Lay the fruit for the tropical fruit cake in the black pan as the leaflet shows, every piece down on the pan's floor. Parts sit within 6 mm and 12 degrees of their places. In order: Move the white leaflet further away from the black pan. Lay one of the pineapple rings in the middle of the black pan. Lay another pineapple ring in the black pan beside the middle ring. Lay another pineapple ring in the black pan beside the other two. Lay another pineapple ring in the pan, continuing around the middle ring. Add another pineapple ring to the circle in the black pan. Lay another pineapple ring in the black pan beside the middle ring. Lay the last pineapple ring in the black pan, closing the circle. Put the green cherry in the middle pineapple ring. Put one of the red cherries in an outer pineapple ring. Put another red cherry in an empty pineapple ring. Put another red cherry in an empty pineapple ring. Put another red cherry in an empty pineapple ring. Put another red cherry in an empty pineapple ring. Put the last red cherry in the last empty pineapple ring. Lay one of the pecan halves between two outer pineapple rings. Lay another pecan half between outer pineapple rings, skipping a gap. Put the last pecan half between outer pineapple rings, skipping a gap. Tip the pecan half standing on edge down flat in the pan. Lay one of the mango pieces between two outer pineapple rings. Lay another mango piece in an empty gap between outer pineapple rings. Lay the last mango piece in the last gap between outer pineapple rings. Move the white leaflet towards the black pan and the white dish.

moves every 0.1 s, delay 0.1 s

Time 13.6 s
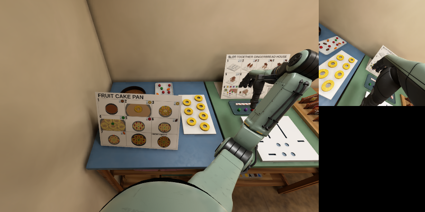C548 R602613368500600500508500600115t519487648i527625649m505626650r484626645e564621300

hold
B496500502
B487500507
B475500514
B463499520
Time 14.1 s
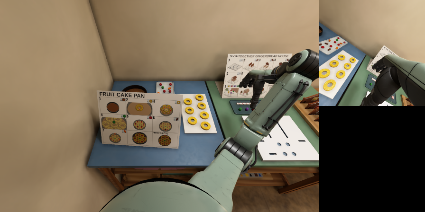C548 R602614368500600499508501600115t519487648i527625649m505626650r484626645e564621300

R498497496 B454499525
B449499527
B447499528
B448499528
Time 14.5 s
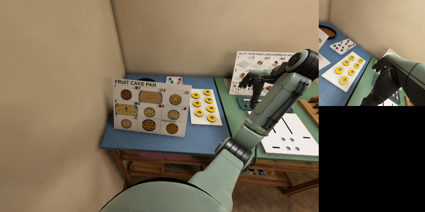C548 R602613368500600500508500600115t519487648i527625649m505626650r484626645e565621302

B453499526
B461499522
B472499515
R502502503 B484500508
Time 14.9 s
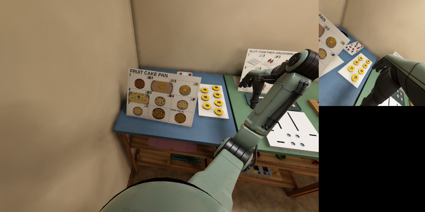C548 R602613368500600500508500600115t519487648i527625649m505626650r484626645e565621302

R502502503
hold
hold
hold
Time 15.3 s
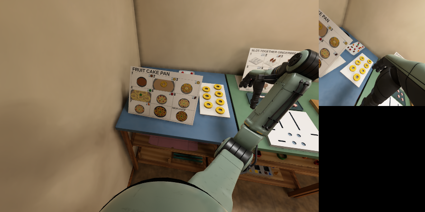C548 R602613368500600500508500600115t519487648i527625649m505626650r484626645e564621299

hold
hold
hold
hold
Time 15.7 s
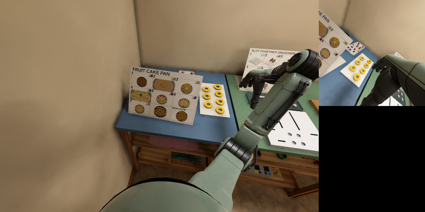C548 R602613368500600500508500600115t519487648i527625649m505626650r484626645e564621300

R500497500
R500492499e500492500
R500486500e499486499
R499482500e499482500
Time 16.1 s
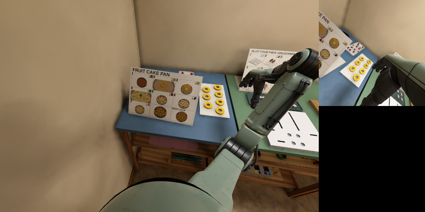C548 R602613368500600500508500600115t519487648i527625649m505626650r484626645e564622300

R499479500e500480501
R500474500e502476502
R500475500e501477501
R500479500e500480500
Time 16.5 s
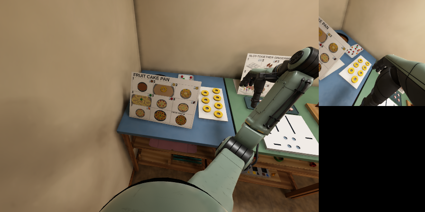C548 R602611368500600500508500600115t519487648i527625649m505626650r484626645e565621300

R500481500e500481500
R500482500e500481500
R500481500e500481500
R500481500e500481500
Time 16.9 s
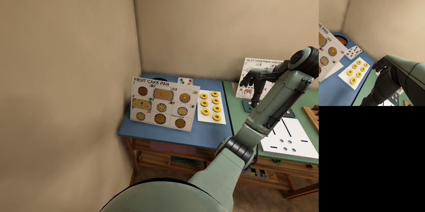C548 R602611368500600500508500600115t519487648i527625649m505626650r484626645e565620300

R500480500e500481500
R499481500e500481500
R499481500e500481500
R500482500e499482499
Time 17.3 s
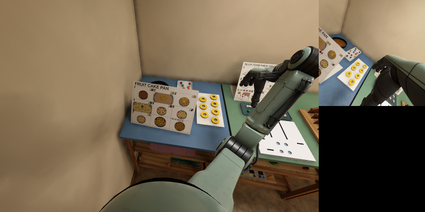C548 R602611368500600500508500600115t519487648i527625649m505626650r484626645e565620300

R500481500e500480499
R500480499e500480500
R500480500e500481500
R500481500e500481500
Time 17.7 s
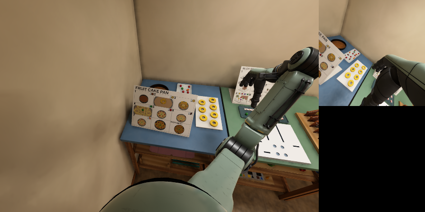C548 R602611368500600500508500600115t519487648i527625649m505626650r484626645e565621300

R500481500e500481500
R500483500e499482499
R499487500e498485498
R499493500
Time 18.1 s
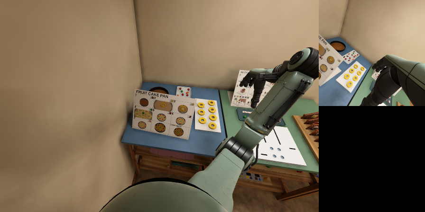C548 R602612368500600500508500600115t519487648i527625649m505626650r484626645e565621300

hold
R500500500
hold
hold
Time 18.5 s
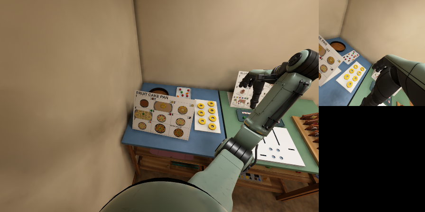C548 R602613368500600500508500600115t519487648i527625649m505626650r484626645e564621300

hold
R491503506t500503501i500497501m500497500r500497500
R481507513501500499500t500507501i500493501m500493500r500493500
R470512519501501498500t500510501i500490501m500490500r500490500
R462515524501501498500t500510500i500490500m500489500r500490500
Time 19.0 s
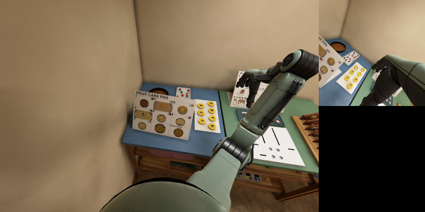C548 R598615371500600501508499600112t520491649i527621650m505622650r484623645e561623301

R458516527500501497500t500510500i500491499m500490500r500490500
R456517527500502496500t500510500i500491500m500490500r500490500
R455517527500502495500t500510500i500490500m500490500r500489500
R455517527499501495500t500511500i500490500m500489500r500489500
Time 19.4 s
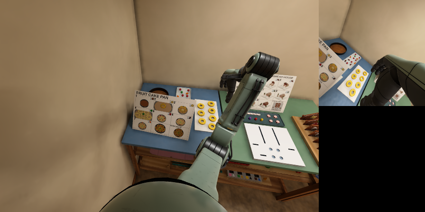C548 R583621381504600501510499600088t520502649i527609650m505610650r484611645e547630306

R454517527498501494500t499500500i500501500m500499500r500495500
R453517527497502493500t500507500i500497500m500498500r500495500
R452516526496502492500t500499500i500498500m500498500r500499500
R452515525495502492500t500503500m500495500r500497500
